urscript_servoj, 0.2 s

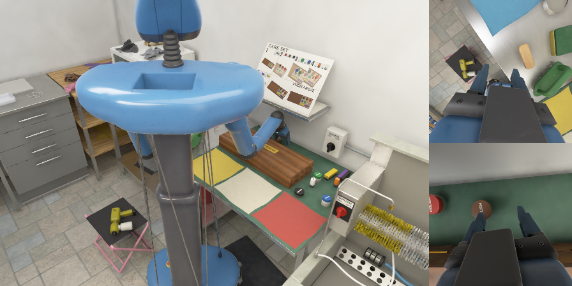R joints 34 19 85 -2 -78 6, 539 -526 908, 34 -29 -89, -64 -77 0, 72. L joints -1 14 114 -1 -109 1, 545 221 1007, 35 0 -94, -1 -100 0, 50. Torso joints 722. Base. Camera -1072 -182 1949, 83 4 -56, 5 -100 0
servoj([0.5895, 0.3301, 1.4865, -0.0425, -1.3673, 0.0980]) # right
rq_move(58) # right
servoj([-0.0252, 0.2525, 1.9969, -0.0181, -1.9034, 0.0093]) # left
rq_move(118) # left
set_torso([0.722])
set_base([0.000, 0.000, 0.0000])

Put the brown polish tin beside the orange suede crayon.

servoj([0.5294, 0.3936, 1.3820, -0.0607, -1.3528, 0.1514]) # right
set_base([0.000, 0.000, 0.0004])
